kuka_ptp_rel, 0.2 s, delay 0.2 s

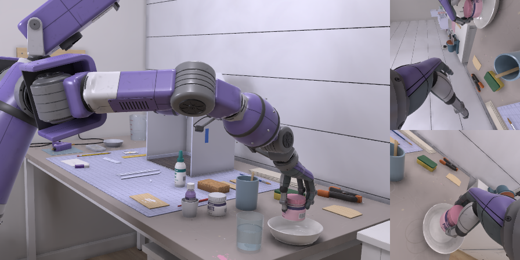R joints -46 130 41 66 110 -24 9, 651 -409 98, 0 0 -100, 100 1 0, 52, tips 15 12 124, 21 78 125, 4 79 126, -12 72 122. L joints 116 -5 -92 47 46 -30 -21, 758 -144 241, 84 17 -51, -19 98 0, 71, tips 15 12 123, 15 -104 124, 7 -44 74, -10 -40 66. Torso joints 388. Camera -282 -1177 482, 60 79 -16, 80 -60 3

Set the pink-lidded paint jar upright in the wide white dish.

R: PTP_REL {A1 0.34, A2 0.08, A3 -0.67, A4 0.34, A5 -0.68, A6 0.50, A7 0.88}
R: GRIP(36.8)
L: PTP_REL {A1 0.00, A2 -0.05, A3 -0.01, A4 -0.07, A5 0.03, A6 0.01, A7 -0.03}
